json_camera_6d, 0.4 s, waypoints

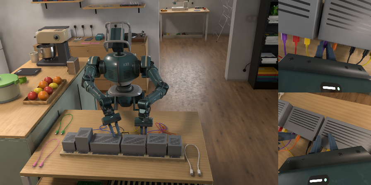R -140 255 1574, 34 93 -17, -88 25 -40, 25. L 29 277 1617, 0 98 21, -99 -2 12, 11. Base. Camera 1020, -4 -90 -44
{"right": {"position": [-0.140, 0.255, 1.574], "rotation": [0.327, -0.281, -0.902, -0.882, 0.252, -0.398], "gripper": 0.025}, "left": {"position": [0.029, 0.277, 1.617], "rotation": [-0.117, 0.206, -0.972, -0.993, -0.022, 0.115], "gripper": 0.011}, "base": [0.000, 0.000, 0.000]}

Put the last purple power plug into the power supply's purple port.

{"right": {"position": [-0.139, 0.273, 1.584], "rotation": [0.328, -0.249, -0.911, -0.882, 0.266, -0.390], "gripper": 0.025}, "left": {"position": [0.029, 0.281, 1.618], "rotation": [-0.118, 0.189, -0.975, -0.993, -0.022, 0.116], "gripper": 0.022}, "base": [0.000, 0.000, 0.000]}
